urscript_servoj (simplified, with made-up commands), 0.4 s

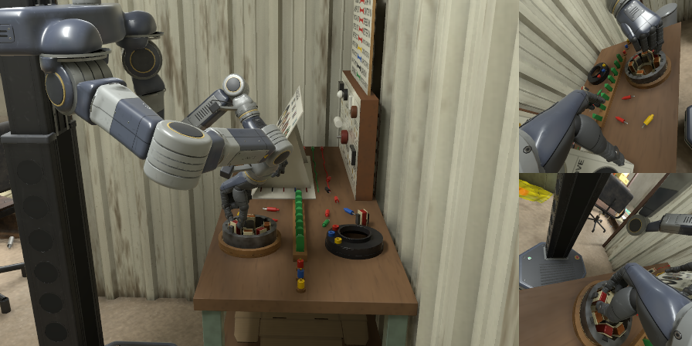R joints 36 74 -103 90 111 -72 -88, 355 -65 73, 0 1 -100, -71 71 0, 8, tips 15 30 124, 16 61 125, 7 45 62, -10 43 56, -22 41 51. L joints 19 11 -4 119 34 -106 -43, 398 185 121, 0 0 -100, -71 71 -1, 96, tips 15 12 123, 21 -106 124, 4 -106 125, -13 -107 122, -28 -104 102. Torso joints 559. Base. Camera 489 -1177 583, -6 94 -33, 100 6 -1
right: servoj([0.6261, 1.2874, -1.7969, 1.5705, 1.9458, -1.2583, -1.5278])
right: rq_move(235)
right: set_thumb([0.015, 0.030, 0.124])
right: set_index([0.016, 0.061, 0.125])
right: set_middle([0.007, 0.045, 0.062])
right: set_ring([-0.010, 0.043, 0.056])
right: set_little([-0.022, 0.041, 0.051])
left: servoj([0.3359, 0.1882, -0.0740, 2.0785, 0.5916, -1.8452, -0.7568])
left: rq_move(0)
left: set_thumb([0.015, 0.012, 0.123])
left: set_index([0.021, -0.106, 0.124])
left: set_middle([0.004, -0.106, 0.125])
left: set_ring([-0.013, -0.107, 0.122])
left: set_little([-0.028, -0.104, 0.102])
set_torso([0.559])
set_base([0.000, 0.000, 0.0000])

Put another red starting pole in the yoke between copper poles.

right: servoj([0.6196, 1.2753, -1.8211, 1.5527, 1.9421, -1.2374, -1.5472])
right: rq_move(255)
right: set_thumb([0.017, 0.045, 0.120])
right: set_index([0.018, 0.048, 0.121])
right: set_middle([0.007, 0.044, 0.063])
right: set_ring([-0.011, 0.043, 0.056])
right: set_little([-0.021, 0.041, 0.051])
left: servoj([0.3361, 0.1857, -0.0740, 2.0777, 0.5911, -1.8426, -0.7589])
set_base([0.000, 0.000, -0.0002])
